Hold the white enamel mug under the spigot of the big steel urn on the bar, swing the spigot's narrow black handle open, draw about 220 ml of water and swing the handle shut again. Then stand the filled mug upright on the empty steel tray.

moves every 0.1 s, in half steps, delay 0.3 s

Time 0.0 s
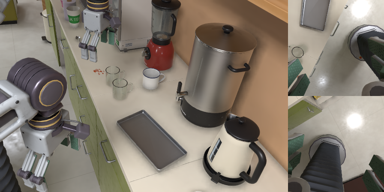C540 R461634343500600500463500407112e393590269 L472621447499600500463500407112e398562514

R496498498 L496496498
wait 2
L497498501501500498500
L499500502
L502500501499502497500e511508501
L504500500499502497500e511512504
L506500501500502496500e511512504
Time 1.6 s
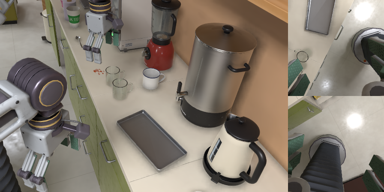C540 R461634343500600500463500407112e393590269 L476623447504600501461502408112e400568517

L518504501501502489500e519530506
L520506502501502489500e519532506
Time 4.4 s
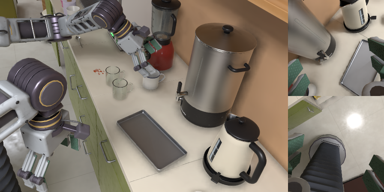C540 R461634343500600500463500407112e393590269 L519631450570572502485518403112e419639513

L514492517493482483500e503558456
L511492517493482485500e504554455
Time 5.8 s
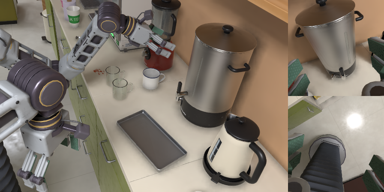C540 R461634343500600500463500407112e393590269 L529621470586545523529493404112e422674479

L492494552489484494500e517510436
L489500553491486495500e514506437
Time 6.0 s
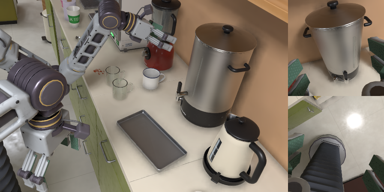C540 R461634343500600500463500407112e393590269 L529619475587543525534488407112e423676473

L487508552492486498500e511504438
L484516550493486501500e513502439
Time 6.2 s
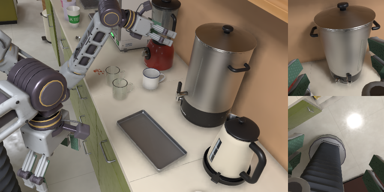C540 R461634343500600500463500407112e393590269 L529618481587541528538483409112e425678466

L482520549495486502500e513498439
L479528550495488504500e512498440
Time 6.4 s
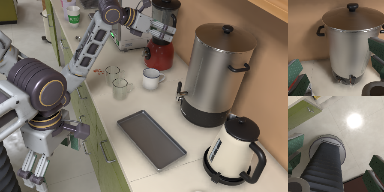C540 R461634343500600500463500407112e393590269 L529618487586541531542479412112e426679460

L478534549495488509500e513492443
L475542546498490512500e513490443
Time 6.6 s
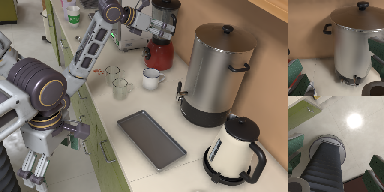C540 R461634343500600500463500407112e393590269 L527619493584542534546476415112e427679454

L473548545499492513500e513488443
L471554541499494515500e511488447
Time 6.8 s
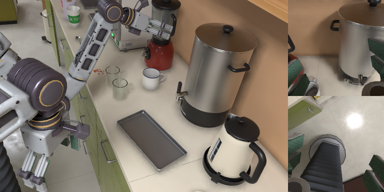C540 R461634343500600500463500407112e393590269 L526623498582544537550475417112e428679447

L469558536499494518500e512486449
L468560528498496520500e510484453
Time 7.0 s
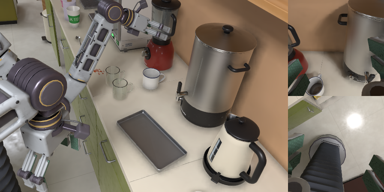C540 R461634343500600500463500407112e393590269 L524627503579548539554476419112e429678442

L470562522498500520500e509484455
L471560516498502520500e509482459
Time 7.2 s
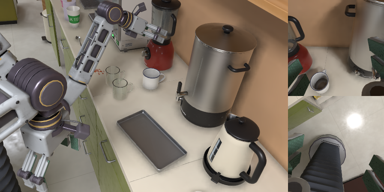C540 R461634343500600500463500407112e393590269 L521633508576552540557479421112e430677436

L471560511498502520500e507484463
L472556505498504520500e508484465
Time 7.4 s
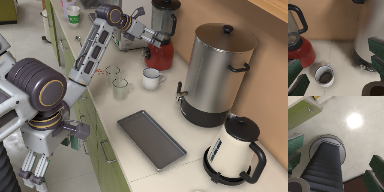C540 R461634343500600500463500407112e393590269 L519638511572555541559481421112e431675431

L474554502498504520500e506484469
L476550498498506517500e505486471
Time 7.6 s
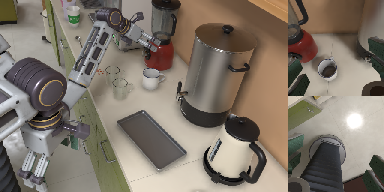C540 R461634343500600500463500407112e393590269 L516645513569561540559485421112e432674427

L475546495499506515500e504486472
L476544494499506515500e503488474
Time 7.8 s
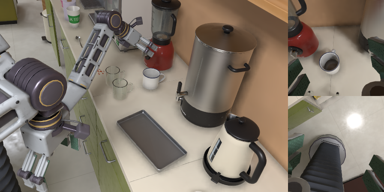C540 R461634343500600500463500407112e393590269 L514651515565565539559489420112e432672423

L480540491497506514500e504488477
L482536490498506512500e503488481
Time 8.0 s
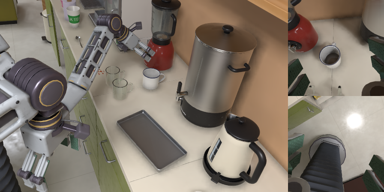C540 R461634343500600500463500407112e393590269 L511658515560571537558493419112e433671420

L485532490499506511500e502490480
L485528490499506511500e501490485
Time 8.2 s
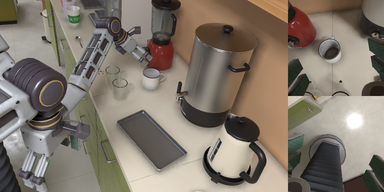C540 R461634343500600500463500407112e393590269 L508664514557574535556495418112e433670417

L487524491498504508500e501492487
L486520492499504506500e501492489
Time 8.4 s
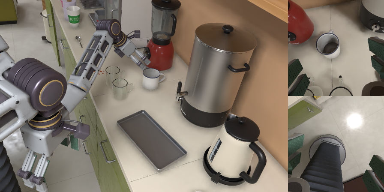C540 R461634343500600500463500407112e393590269 L507668513555577533555497416112e433668415

L489514492497504505500e500496491
L492508493498502504500e501494494
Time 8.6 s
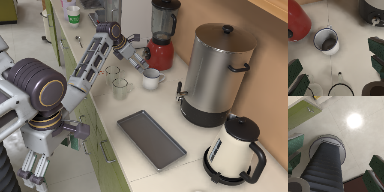C540 R461634343500600500463500407112e393590269 L506671513553579532553499415112e433668414

L493506496e500496496
L495502497501500503500e502498496
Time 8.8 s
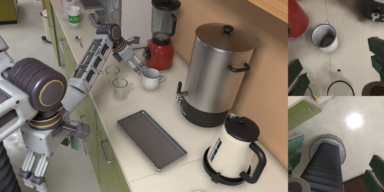C540 R461634343500600500463500407112e393590269 L505674512551580530552500414112e433667412

hold
hold
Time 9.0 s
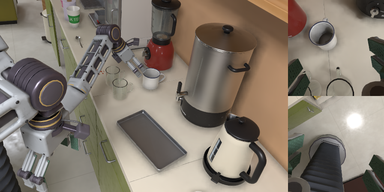C540 R461634343500600500463500407112e393590269 L504675511550582529551499414112e433667412

hold
hold
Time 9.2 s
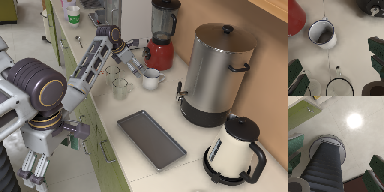C540 R461634343500600500463500407112e393590269 L504676511549582529551500414112e433666411

hold
hold
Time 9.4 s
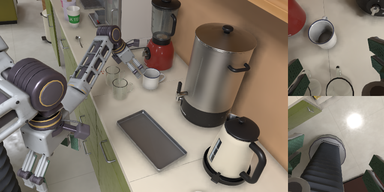C540 R461634343500600500463500407112e393590269 L504676511549582529551500414112e433666411

L496494500
L494492499
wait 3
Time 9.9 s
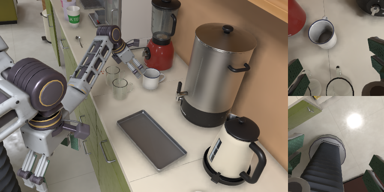C540 R461634343500600500463500407112e393590269 L504676511549582529551500414112e433666411

L504510514
L512524532
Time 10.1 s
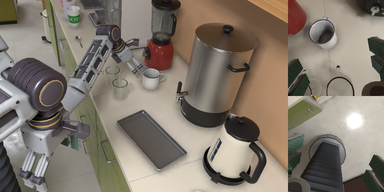C540 R461634343500600500463500407112e393590269 L503676511549582529551500414112e433666411

L521544553
R497496501 L528554565
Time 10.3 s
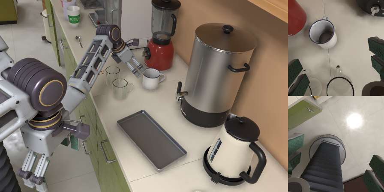C540 R461634343500600500463500407112e393590269 L503676511549582529551500414112e433666411

L524548561
L517532544499500497500
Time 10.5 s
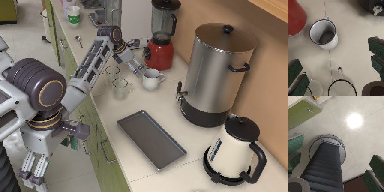C540 R461634343500600500463500407112e393590269 L505678514549582529551501414112e434667414

L507514520
hold
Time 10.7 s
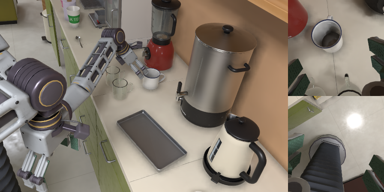C540 R461634343500600500463500407112e393590269 L507683519549582529551501414112e436668420

hold
hold
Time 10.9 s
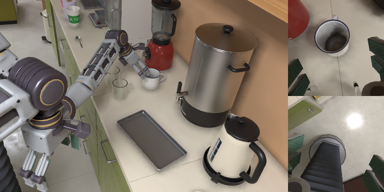C540 R461633343500600500463500407112e393590269 L511689526549582529551500414112e437669424

L507506504
L520518509
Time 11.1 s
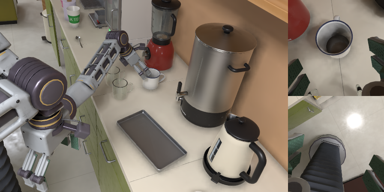C540 R461633343500600500463500407112e393590269 L511689527549582529551500414112e437669425

L534534517
L543544521
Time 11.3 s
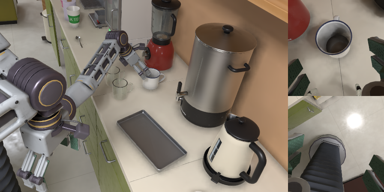C540 R461633343500600500463500407112e393590269 L511689527549582529551500414112e437669425

L545556522e510496533
L539556521e508496532
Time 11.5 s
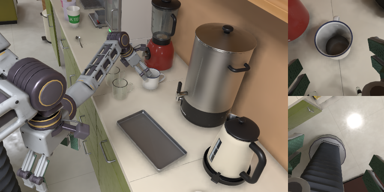C540 R461633343500600500463500407112e393590269 L512691527549582529551500414112e437669426

L528546515
L517530511
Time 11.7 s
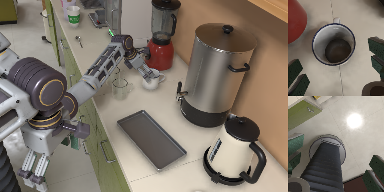C540 R461633343500600500463500407112e393590269 L516695529549582529551500414112e438669429

L506512506
L499500502
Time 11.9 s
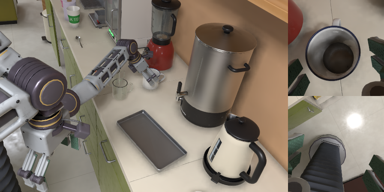C540 R461633343500600500463500407112e393590269 L522703532549582529551500414112e439668432

hold
L496496498500500500460
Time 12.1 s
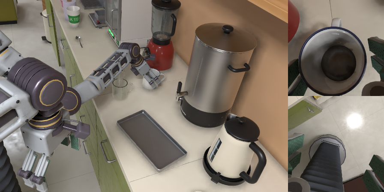C540 R461633343500600500463500407112e393590269 L524706534549582529551500414112e439668435

L498496499500500500460
L498496499500500500460
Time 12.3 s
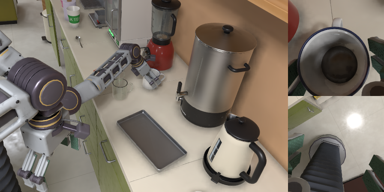C540 R461634343500600500463500407112e393590269 L525707534549582529551500414112e439669435

L498496499500500500460
L496496498500500500460
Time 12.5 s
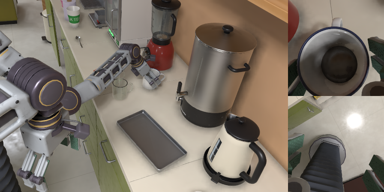C540 R461633343500600500463500407112e393590269 L525707534549582529551500414112e439669435

L496496498501500498490
L496494498501500498490
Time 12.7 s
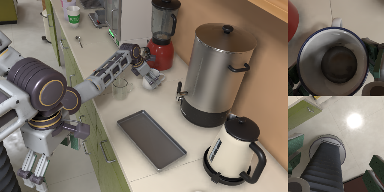C540 R461633343500600500463500407112e393590269 L525708534549582529551500414085e439668435

L498484499500500500490
L498474499
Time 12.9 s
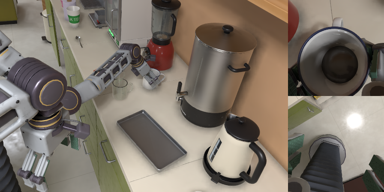C540 R461633343500600500463500407112e393590269 L525708534549582529551500414084e439668435

L498476499
L496486498
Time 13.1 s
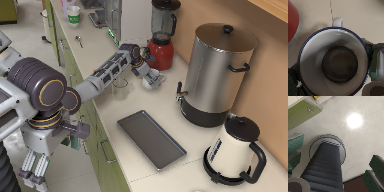C540 R461633343500600500463500407112e393590269 L525708534550582529551500414084e439669435

hold
hold
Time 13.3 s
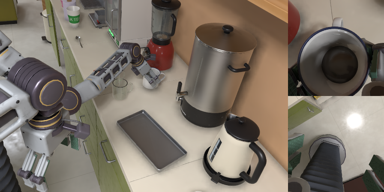C540 R461633343500600500463500407112e393590269 L525706534549582529551500414084e439668435

hold
hold
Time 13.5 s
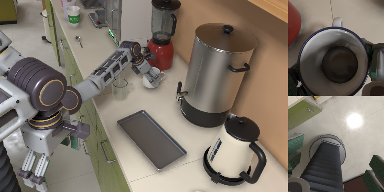C540 R461633343500600500463500407112e393590269 L525705534549582529551500414084e439668435

L499486486500506500500
L502474467500510500500
L508466440500518500500
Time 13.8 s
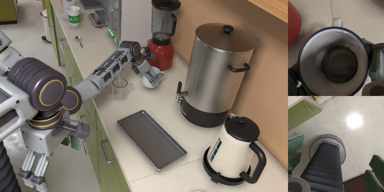C540 R461633343500600500463500407112e393590269 L525705534549582529551500414084e439668435

L513468418500526500500
L516478399501532498500e489500453
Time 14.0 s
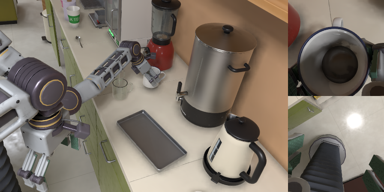C540 R461633343500600500463500407112e393590269 L525703532550582528548500412084e439668435

L517490393501534498500
L518504389498532499500
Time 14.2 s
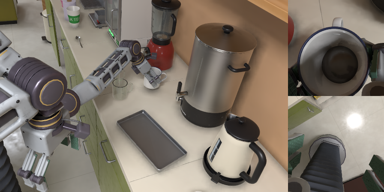C540 R461633343500600500463500407112e393590269 L526700525552582524542500409084e439668431

L517514393497528501500
L519522394500526500500
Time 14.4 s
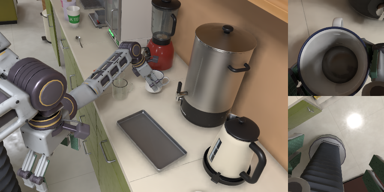C540 R461633343500600500463500407112e393590269 L528699515555582518531500405084e437668427

L524520402500522500500
L534516414500518500500e495494472
